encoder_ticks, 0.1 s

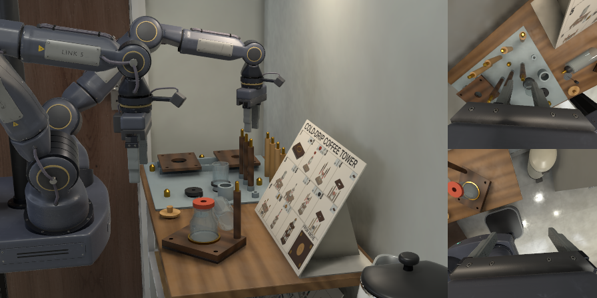R joints -2 -22 -10 119 -24 80 7, 242 -335 293, 0 0 -100, -20 -98 0, 110. L joints -2 48 -1 54 -19 80 -35, 616 242 213, -1 0 -100, -64 -77 1, 39. Torso joints 505. Base. Camera 172 -1631 712, 18 94 -28, 98 -19 -1
2031,1796,1933,3406,1777,2962,2131,110,2022,2591,2035,2660,1827,2959,1651,39,505,0,0,2048

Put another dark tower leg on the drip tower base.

2031,1796,1933,3406,1777,2962,2131,110,2026,2593,2034,2675,1825,2938,1654,39,505,0,0,2048
